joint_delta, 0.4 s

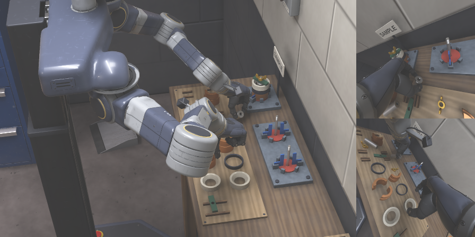R joints 57 95 -119 128 40 -39 62, 376 -127 122, -1 1 -100, 82 57 0, 36, tips 15 12 124, 14 82 126, 7 44 74, -10 40 66, -21 39 59. L joints 34 53 -98 101 15 -95 103, 469 110 48, 4 -6 -100, -83 -55 0, 11, tips 16 -28 124, 16 -62 126, 7 -45 62, -10 -43 55, -22 -42 51. Torso joints 607. Base. Camera 112 -1357 1299, 8 76 -64, 99 -14 -5

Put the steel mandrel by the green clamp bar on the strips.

Rt500500500i500500500m500499499r500500500l500500500 L580490467559472537510489t501489497i502512496m500500500r500500500l500500500 B500500500
